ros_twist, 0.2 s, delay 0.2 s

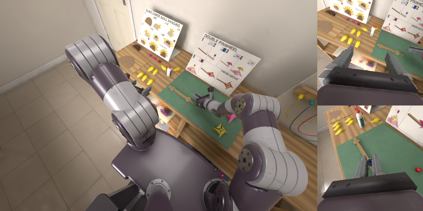R 508 119 100, 40 73 -55, 88 -48 0, 17. L 288 391 222, 86 12 -50, 16 -99 4, 94. Base. Camera -7 41 794, 38 29 -88, 61 -79 0

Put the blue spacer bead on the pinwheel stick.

right_twist: {linear: {x: 0.000, y: 0.002, z: -0.007}, angular: {x: 0.00, y: 0.00, z: 0.00}}
right_gripper: {position: 0.000}
left_twist: {linear: {x: 0.000, y: 0.000, z: 0.000}, angular: {x: 0.00, y: 0.00, z: 0.00}}
left_gripper: {position: 0.094}
cmd_vel: {linear: {x: 0.000, y: 0.000}, angular: {z: 0.00}}
